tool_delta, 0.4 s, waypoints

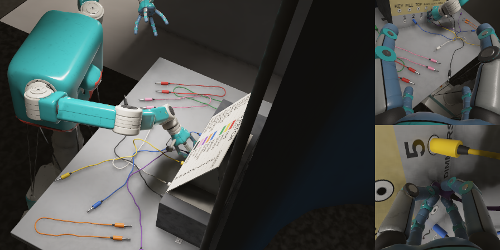R 207 1456 1143, 61 75 -26, -20 46 86, 9, tips 0 -6 119, 16 0 123, 0 16 123, -5 0 118. L -6 1215 1643, 27 39 -88, -32 -83 -46, 126, tips 0 73 123, 73 0 123, 0 -73 123, -73 0 123. Base. Camera 1513, 10 74 66, 99 -13 0

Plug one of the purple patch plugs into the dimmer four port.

R497494504501499501491t500508495i475500485m500476486r511500492 L502497505502497500500t500496500i496500500m500504500r504500500 B500500500
